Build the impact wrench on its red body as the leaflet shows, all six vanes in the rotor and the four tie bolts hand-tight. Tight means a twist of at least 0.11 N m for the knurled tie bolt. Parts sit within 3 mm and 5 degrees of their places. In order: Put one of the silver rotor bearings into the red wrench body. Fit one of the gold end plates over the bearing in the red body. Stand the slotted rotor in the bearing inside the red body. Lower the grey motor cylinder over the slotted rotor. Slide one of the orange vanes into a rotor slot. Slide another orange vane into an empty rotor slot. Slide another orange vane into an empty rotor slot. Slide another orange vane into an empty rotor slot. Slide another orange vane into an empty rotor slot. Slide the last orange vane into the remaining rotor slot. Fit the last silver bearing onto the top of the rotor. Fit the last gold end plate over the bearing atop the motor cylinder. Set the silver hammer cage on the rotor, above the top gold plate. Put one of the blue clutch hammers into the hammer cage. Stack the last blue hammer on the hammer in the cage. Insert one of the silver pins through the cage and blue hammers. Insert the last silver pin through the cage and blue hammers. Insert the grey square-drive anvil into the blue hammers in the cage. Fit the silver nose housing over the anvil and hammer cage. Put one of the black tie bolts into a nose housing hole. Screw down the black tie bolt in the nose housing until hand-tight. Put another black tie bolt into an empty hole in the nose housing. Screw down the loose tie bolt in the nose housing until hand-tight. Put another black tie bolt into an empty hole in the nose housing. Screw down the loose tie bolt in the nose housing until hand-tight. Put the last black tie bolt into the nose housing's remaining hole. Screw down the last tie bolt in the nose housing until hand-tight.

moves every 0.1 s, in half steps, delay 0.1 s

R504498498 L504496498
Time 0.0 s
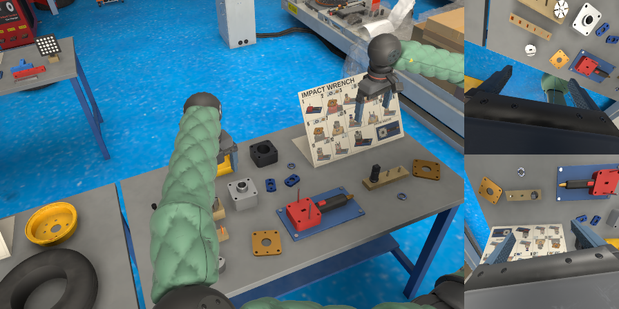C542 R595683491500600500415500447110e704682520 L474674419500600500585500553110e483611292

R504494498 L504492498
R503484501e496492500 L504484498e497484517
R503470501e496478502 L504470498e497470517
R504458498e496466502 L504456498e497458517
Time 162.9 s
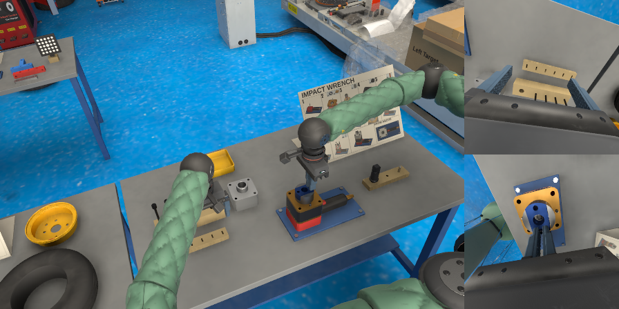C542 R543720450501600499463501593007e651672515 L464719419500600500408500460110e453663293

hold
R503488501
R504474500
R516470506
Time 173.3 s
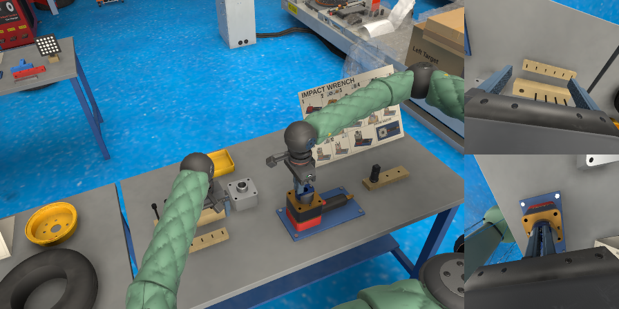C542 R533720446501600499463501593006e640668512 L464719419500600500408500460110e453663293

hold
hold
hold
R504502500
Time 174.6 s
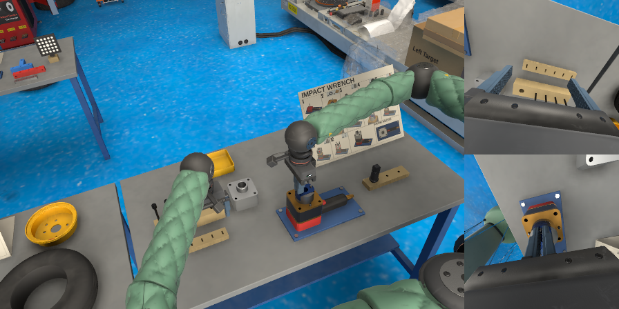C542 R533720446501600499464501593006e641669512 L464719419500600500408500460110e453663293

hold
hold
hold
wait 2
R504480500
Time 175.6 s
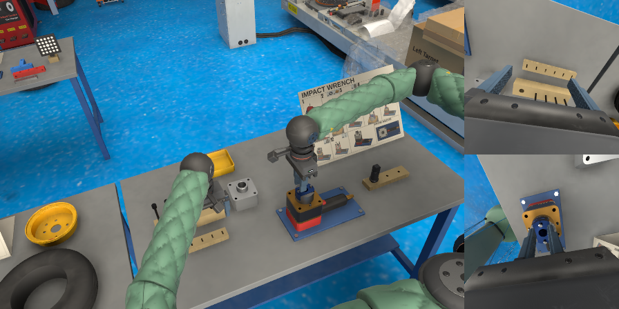C542 R536715447501600498464502593023e643667513 L464719419500600500408500461110e453663293

R591500545501500502505
R599512550
R601518549
R598520546e604508514
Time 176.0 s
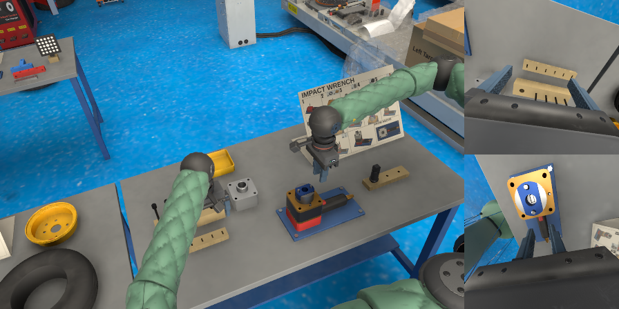C542 R553715456500600499464501593028e663667519 L464719420500600500408500461110e453663293

R599522548501500497503
R597524549
R599528548
R599528550500500500500
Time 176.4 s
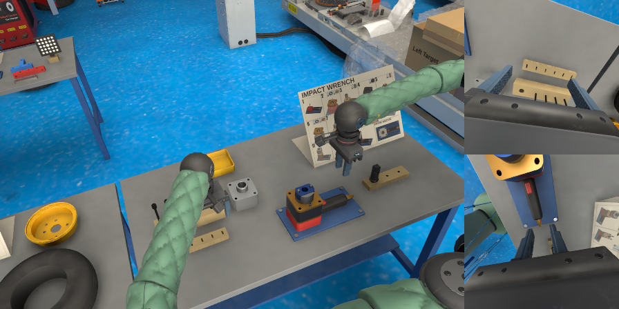C542 R573720466500600499464501593031e687668521 L464719419500600500408500460110e453663293

R599528550500500500504
R596526547e610506485
R591526545e604502481
R578522538e591502481
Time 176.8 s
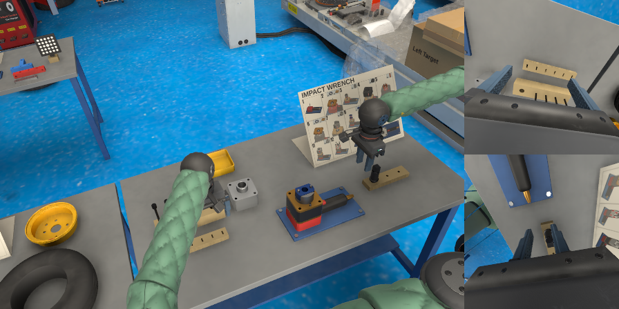C542 R594727477500600499464501593035e713670518 L464719419500600500408500460110e453663293

R561518530
R535510517
R514502506
hold
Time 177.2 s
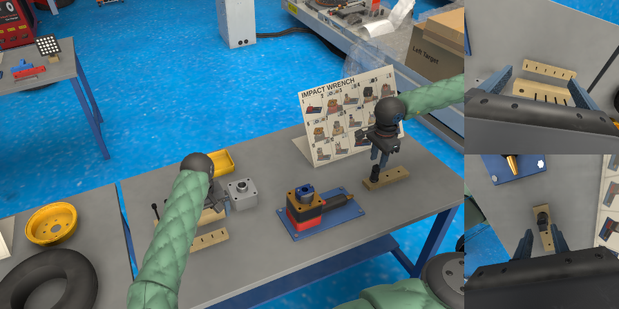C542 R606731483500600499464501593035e728671515 L464719419500600500408500460110e453663293

hold
R502512499503500501500
R503526501
R504532500
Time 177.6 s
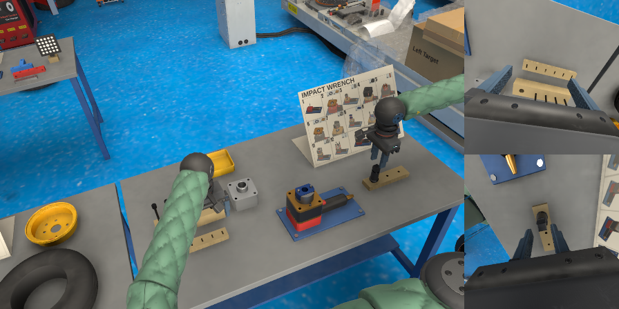C542 R606732484500600500464500593035e728671515 L464719419500600500408500461110e453663293

R503530501
R502522499
R502514499
R502506499
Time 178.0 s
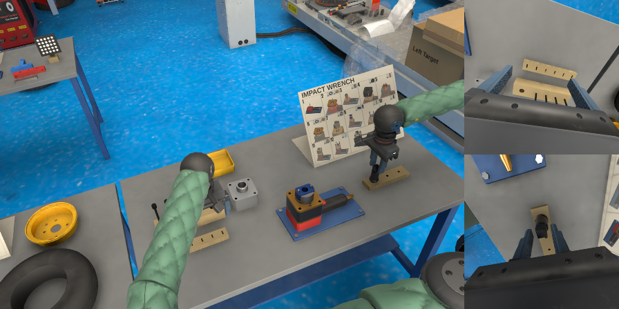C542 R606738484500600500464500593035e728674514 L464719419500600500408500461110e453663293

hold
hold
R504498498500500500473
hold
hold
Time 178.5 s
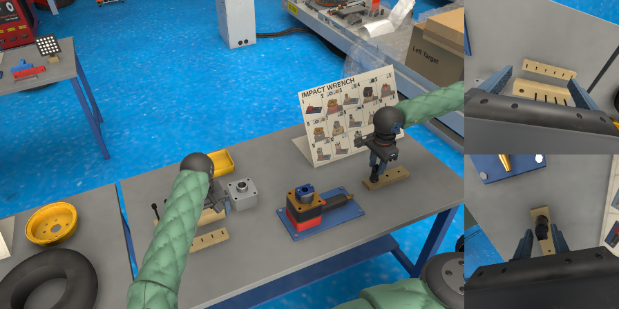C542 R606739484500600500464500593035e728675514 L464719419500600500408500460110e453663293

hold
hold
hold
R502494499
R502472499
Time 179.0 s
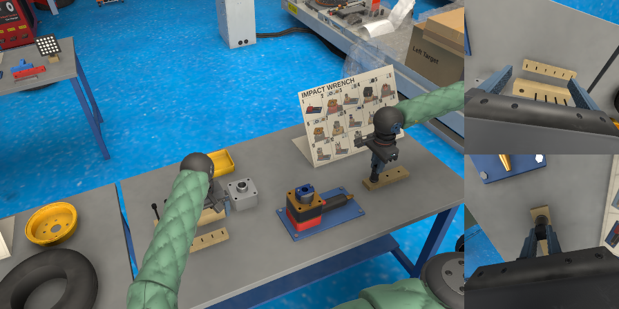C542 R606740484500600500464500593019e728675514 L464719419500600500408500460110e453663293

R499442498
R490414494e486462511
R478398486e463454516
R459400475e443460521
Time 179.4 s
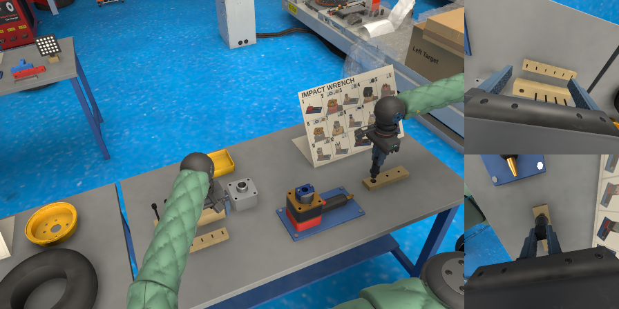C542 R605727483500600500464500593019e727670515 L464719419500600500408500460110e453663293

R442410468e417470522
R428424461e402472523
R419434457e390476520
R412444451e381476515 Le497506512
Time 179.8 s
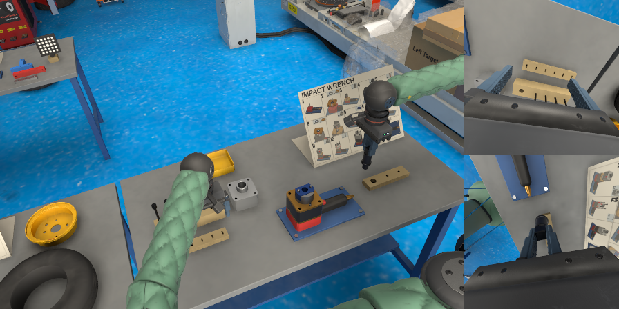C542 R591709476501600500464500593019e712662519 L463719419500600500408500460110e453663293

R411458450e380484509 Le497508512
R407458450e376480505
R408466447
R405468446
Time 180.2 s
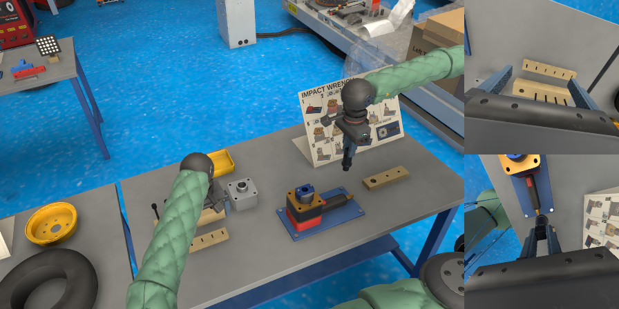C542 R571701465501600500464500593019e687657521 L464719419500600500408500460110e453663293

R407472450
R407476450
R409480449
R420488454
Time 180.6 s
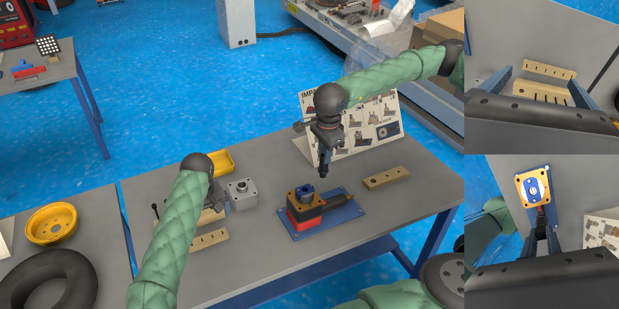C542 R551696455501600500464500593019e661654519 L464719419500600500408500460110e453663293

R436500464
R463516478
R486524489
R499516498
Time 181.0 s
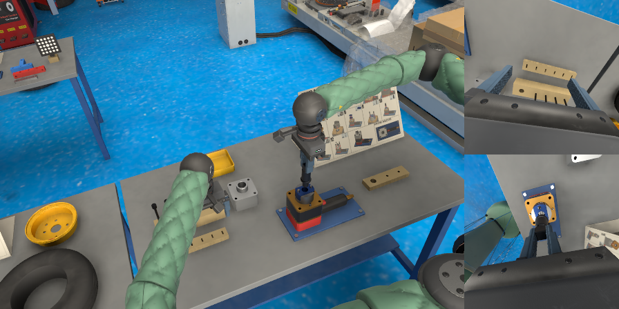C542 R538698448501600501464500593019e645654514 L464719419500600500408500461110e453663293

hold
hold
hold
R504502498
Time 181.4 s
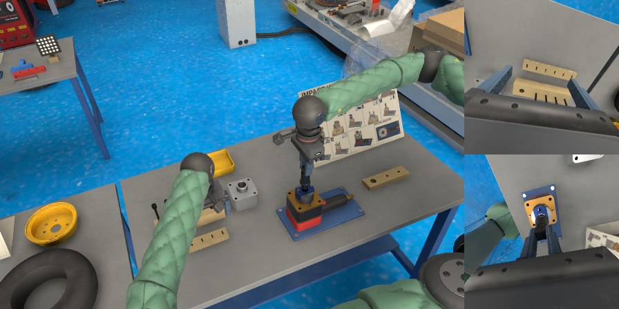C542 R538700448500600500464500593019e645655514 L464719419500600500408500460110e453663293

R504508500498500501500
R504512500
R503510501
R502510499
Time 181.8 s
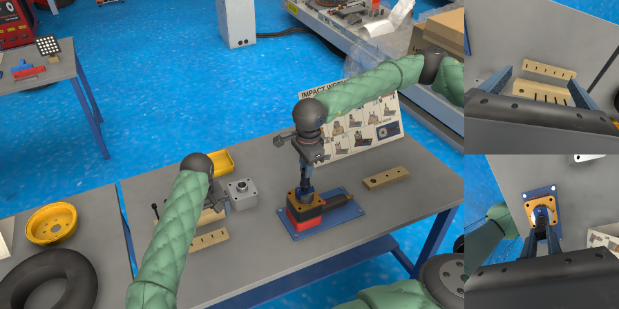C542 R538703448500600499464501593019e645657514 L464719419500600500408500460110e453663293

R504512498
R504512498
R504512498
R502510499
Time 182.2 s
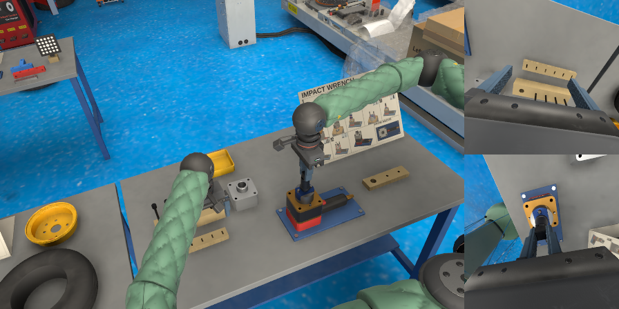C542 R538706448500600500464500593019e645659514 L464719419500600500408500460110e453663293

R503508501
hold
R504498498
hold
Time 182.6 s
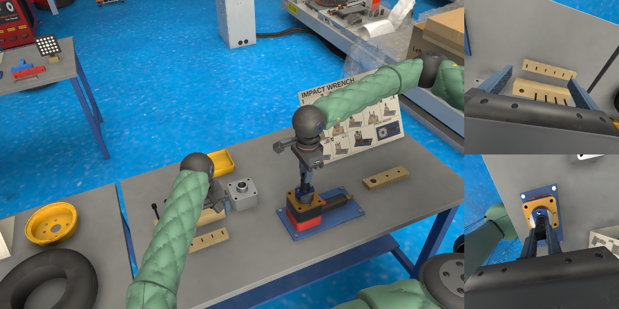C542 R538708448500600499464501593019e646660514 L464719419500600500408500460110e453663293

hold
R502498499500500500515
hold
hold
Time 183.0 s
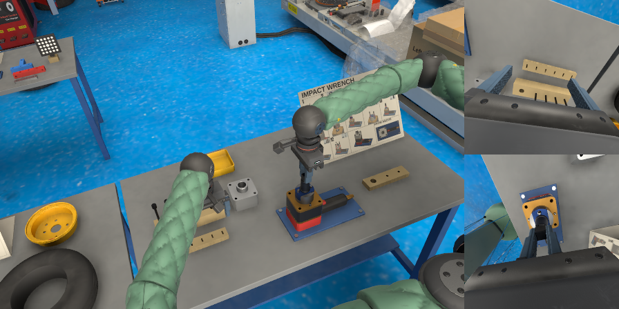C542 R538708448500600500464500593022e645660514 L464719419500600500408500460110e453663293

hold
R504494500 L504496500
R504478500e495490498 L507492505500494500500
R504460500e492478497 L510488515500488500500
R511458504 L516492528500478500500
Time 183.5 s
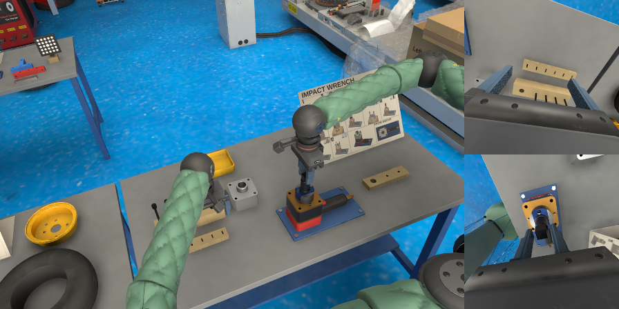C542 R538707448500600500464500593034e646659514 L464719420500600500409500459110e453663294

R524472513 L520500537500470500500
R545484529 L522504545500466500500
R567494543 L523508547500464500500
R583502553 L525512548500464500500
